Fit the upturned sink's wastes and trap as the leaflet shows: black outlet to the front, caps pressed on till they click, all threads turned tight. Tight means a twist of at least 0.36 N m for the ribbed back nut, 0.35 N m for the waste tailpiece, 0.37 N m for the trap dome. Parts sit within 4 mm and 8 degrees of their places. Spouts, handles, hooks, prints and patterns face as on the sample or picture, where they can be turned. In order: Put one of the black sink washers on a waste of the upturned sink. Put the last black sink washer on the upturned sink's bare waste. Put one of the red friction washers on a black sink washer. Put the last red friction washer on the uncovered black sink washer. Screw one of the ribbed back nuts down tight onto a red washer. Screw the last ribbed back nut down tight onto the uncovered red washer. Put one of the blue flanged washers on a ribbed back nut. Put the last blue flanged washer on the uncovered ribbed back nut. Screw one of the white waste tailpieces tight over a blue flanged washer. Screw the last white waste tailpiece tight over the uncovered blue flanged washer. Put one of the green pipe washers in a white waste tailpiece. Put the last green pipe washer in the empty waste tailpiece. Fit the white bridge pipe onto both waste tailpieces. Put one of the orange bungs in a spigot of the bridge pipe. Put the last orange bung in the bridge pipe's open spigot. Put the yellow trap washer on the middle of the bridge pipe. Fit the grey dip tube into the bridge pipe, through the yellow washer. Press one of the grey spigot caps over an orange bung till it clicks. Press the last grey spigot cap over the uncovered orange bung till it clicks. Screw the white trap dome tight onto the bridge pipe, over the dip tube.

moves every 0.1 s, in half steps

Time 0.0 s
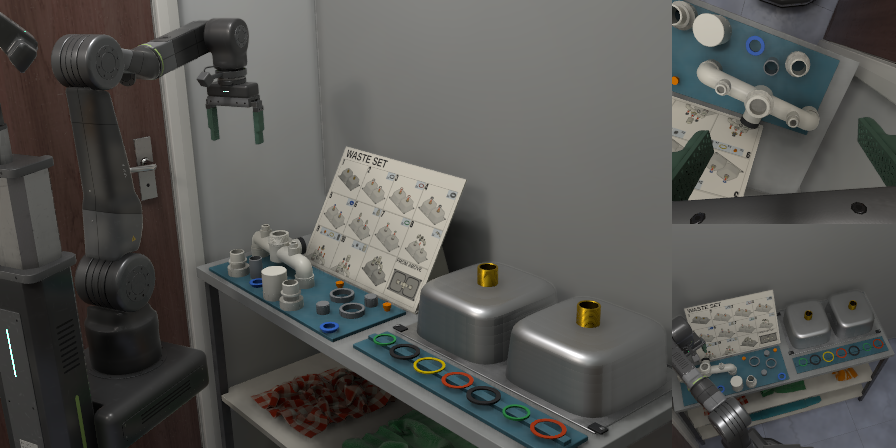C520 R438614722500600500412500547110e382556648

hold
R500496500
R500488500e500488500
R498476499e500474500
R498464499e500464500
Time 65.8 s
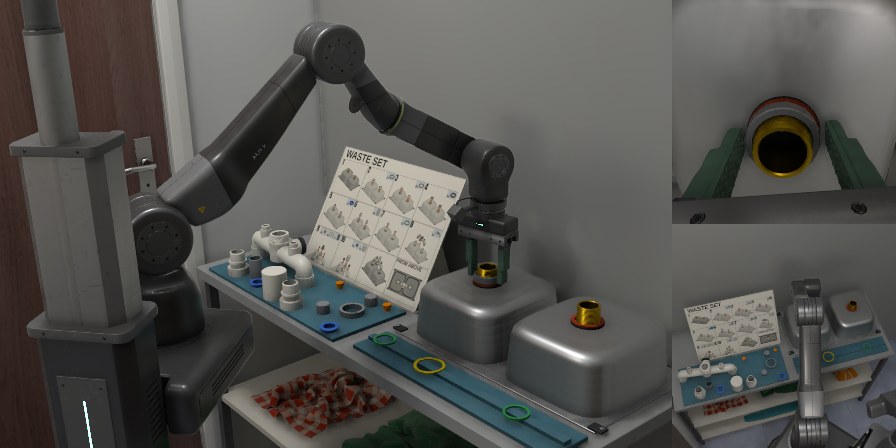C520 R566669638500600500423500564061e494553623

R498498499501394498500
R498498499501394498500
R497498498500392500500
R498498499500392500500
R498498499500394500500
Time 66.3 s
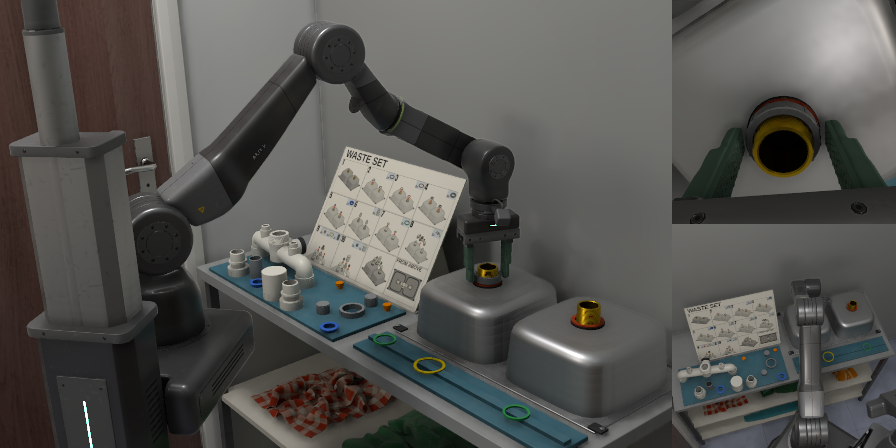C520 R566669638500600500406500467061e494553623

R497498500500394500500
R497498500500400500478
R498498499501438498500
hold
R497498498500498500500
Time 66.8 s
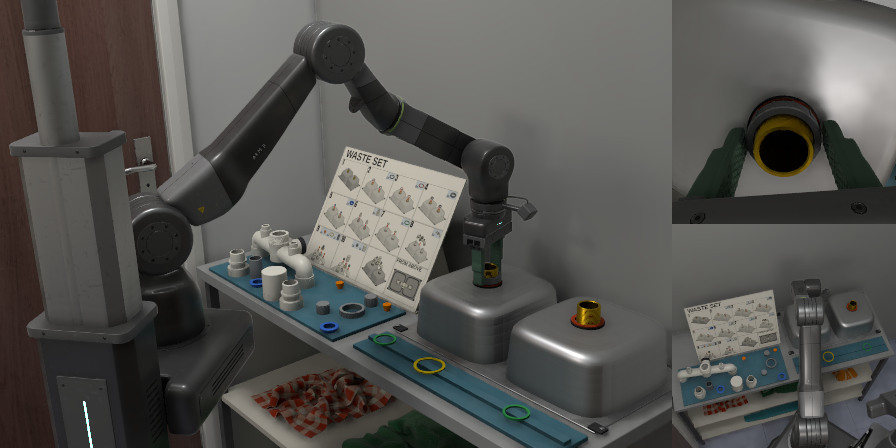C520 R566669638500600501439500421053e494553623

hold
hold
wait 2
R497498500500546500500
R497498500500592500500
R498498499500606500500
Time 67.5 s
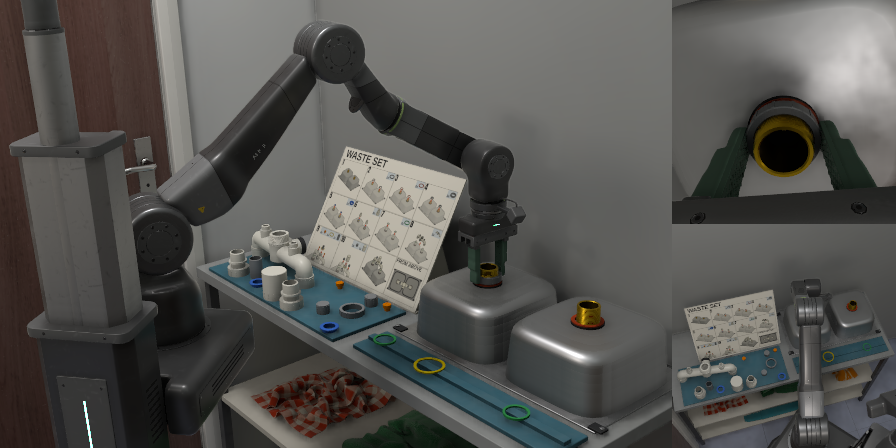C520 R566669638500600500411500455053e494553623

R497498498500606500500
R497498498499606502500
R496498499499608502500
R496498499500608500500
R496498499500608500500
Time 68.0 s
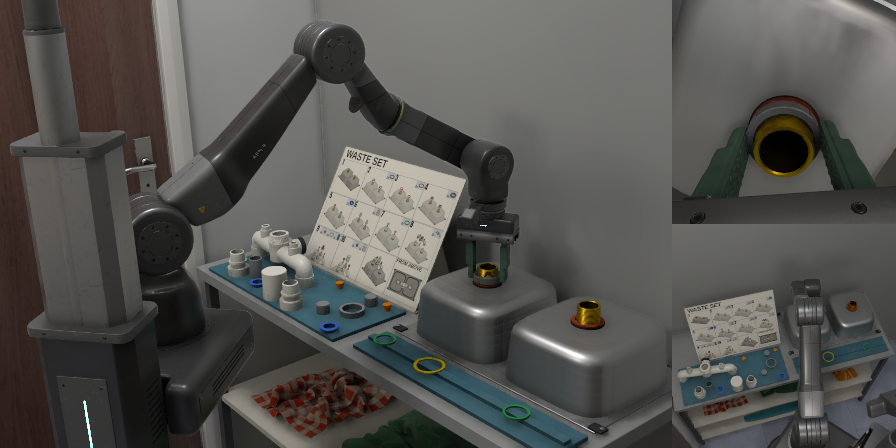C520 R566669638501600500415500553053e494553623

R496498499502608501500
R496498499502606501500
R496498499502606501500
R496498499502608501500
R496498499502608501500
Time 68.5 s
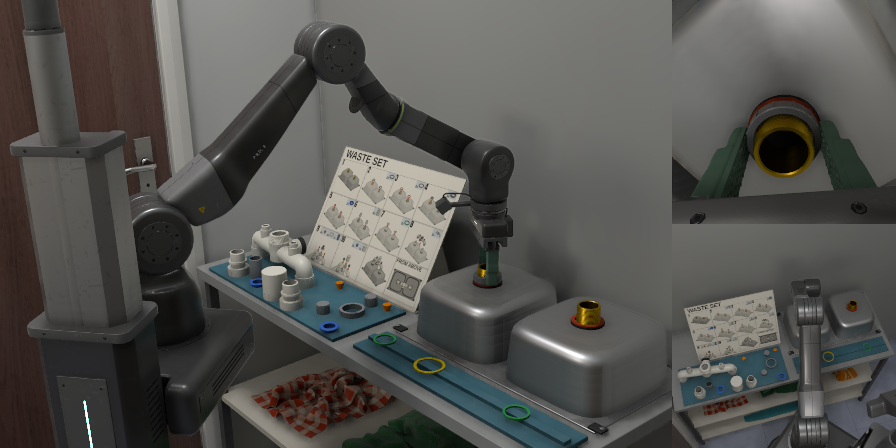C520 R566669638500600500502500600053e494553623

R494498501502608501500
R494498501502608501500
R494498501502606501500
R494498501501606498500
R494498501501608498500
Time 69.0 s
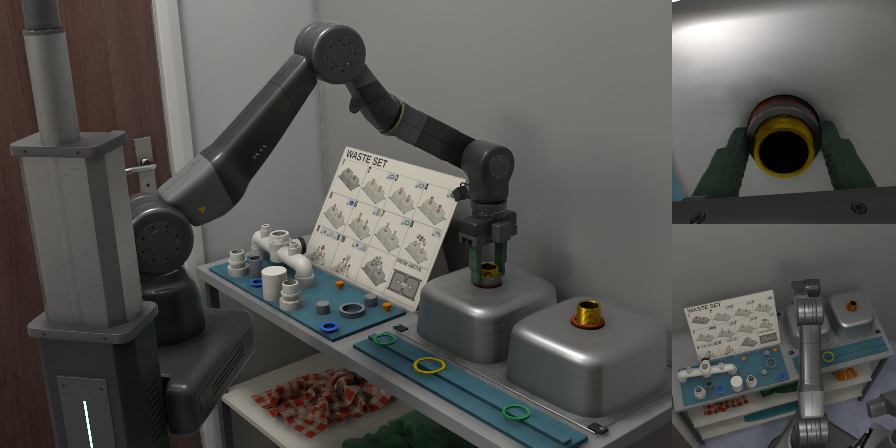C520 R566669638500600499587500549053e494553623

R496498502503608500500
R496498502503608500500
R496498502501608498500
R496498502501606498500
R496498502501606498500
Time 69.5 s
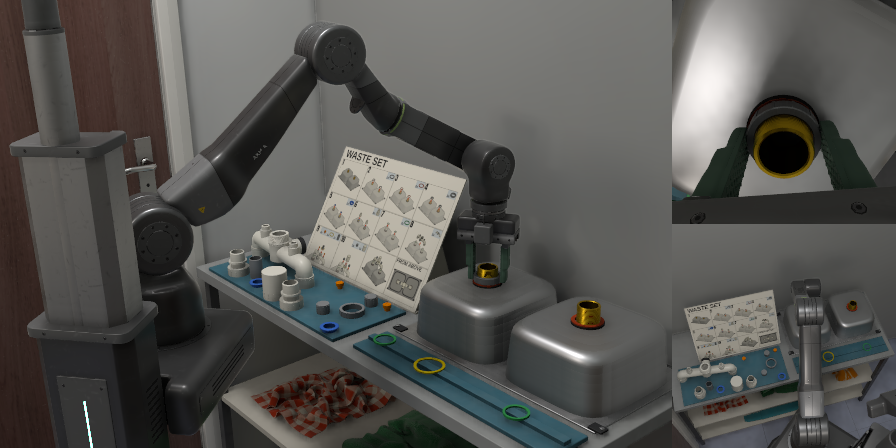C520 R566669638500600500587500451053e494553623

R497498500501600498500
R497498500500564500500
hold
hold
hold
R497498500500502500510
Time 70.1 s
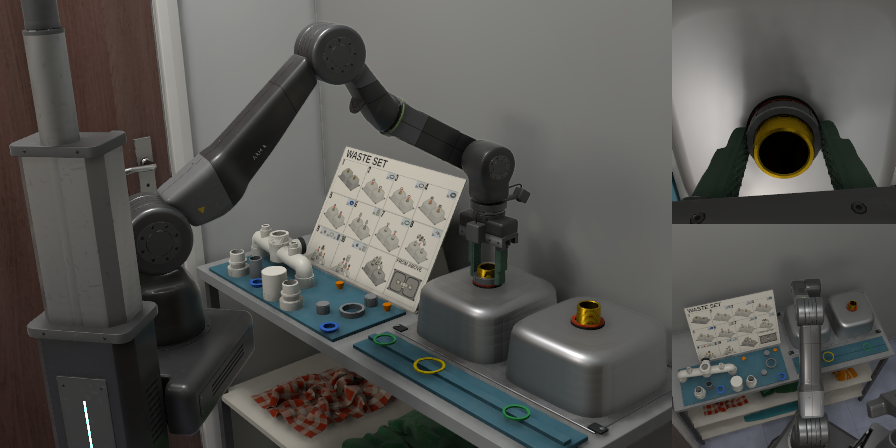C520 R566669638500600500563500422053e494553623

R497498500500502500509
hold
hold
R498498499500474500500
R498498499501428498500
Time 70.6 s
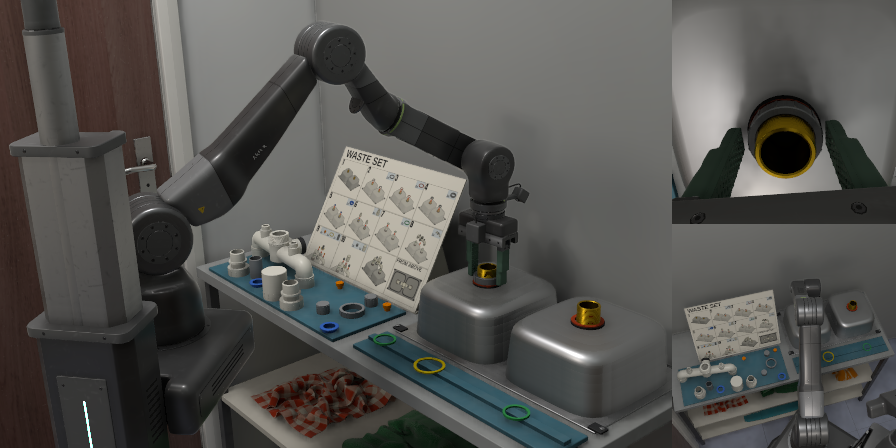C520 R566669638499600500568500427062e494554623

R498498499501398498500
R498498499500392500500
R497498500500390500500
R497498500500390500500
R498498499500390500500
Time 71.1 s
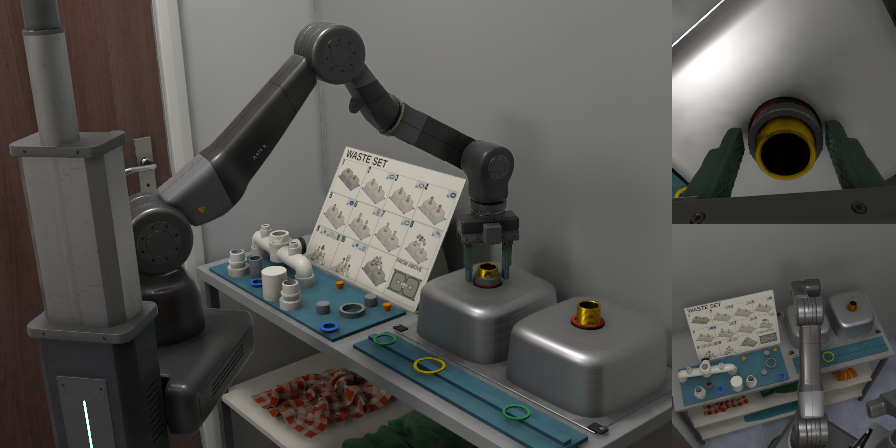C520 R566669638500600500598500520062e494553623

R498498499500390500500
R498498499501390498500
R498498499501390498500
R497498498500390500500
R498498499500390500500
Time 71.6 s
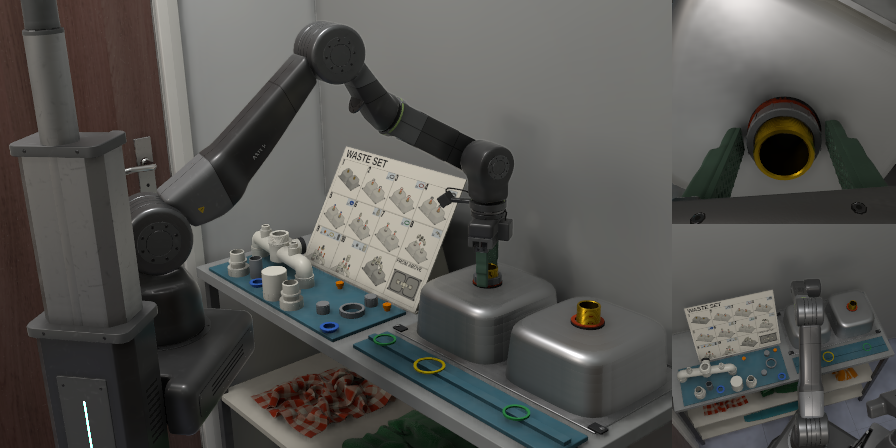C520 R566669638500600500530500595062e494553623

R498498499500390500500
R498498499500390500500
R497498500500388500500
R497498500498388499500
R498498499498416499478
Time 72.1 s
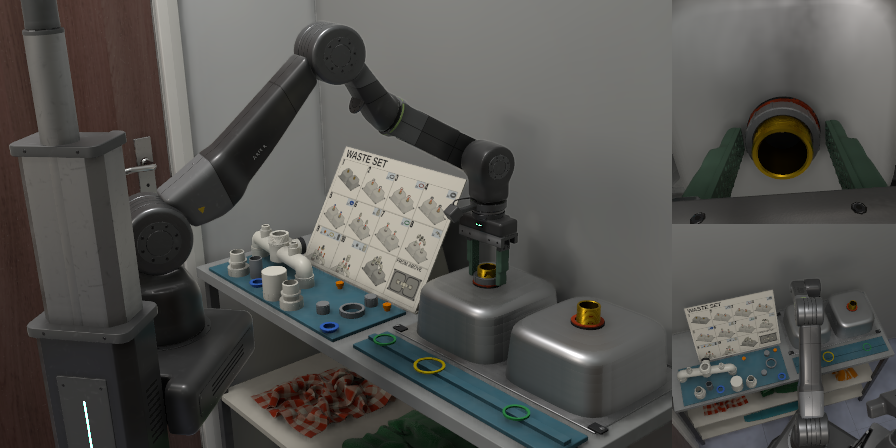C520 R566669638500600500431500572062e494553624

R498498499500462500500
hold
hold
R496498499500500500500
hold
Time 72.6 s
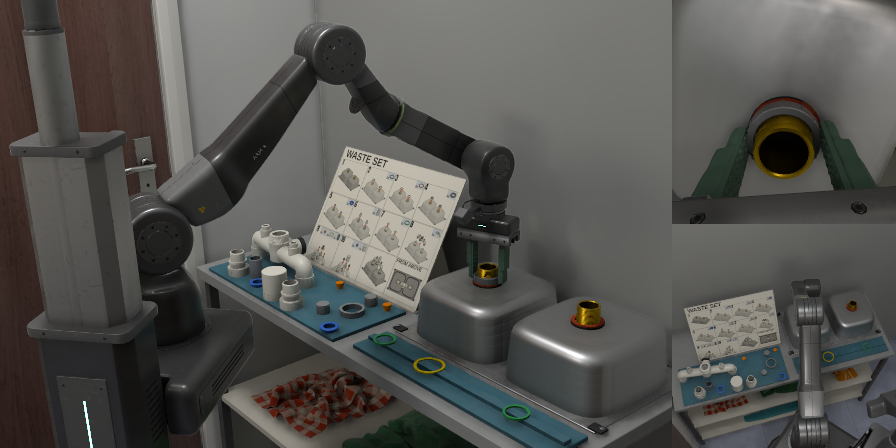C520 R566669638500600500420500560053e494554623

R496498499500524500500
R496498499500570500500
R496498499500604500500
R496498499500614500500
R496498499500614500500
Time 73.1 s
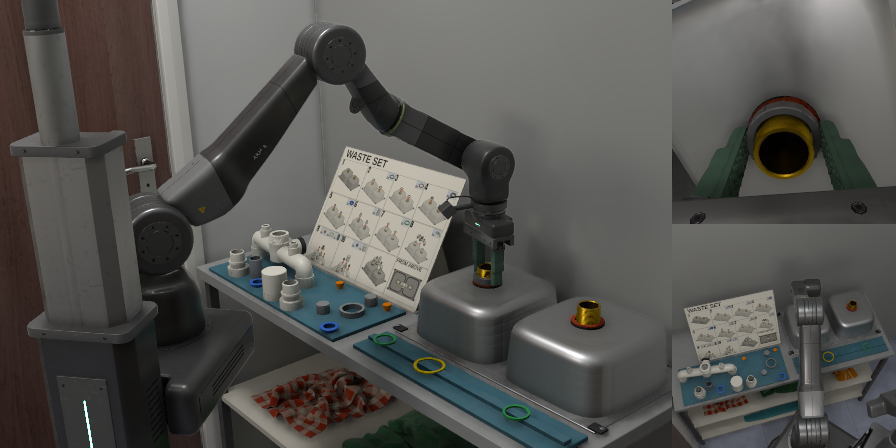C520 R566669638500600500472500596053e494554623

R496498499500616500500
R497498500500600500500
R497498500501568498500
R498498499500490500500
hold
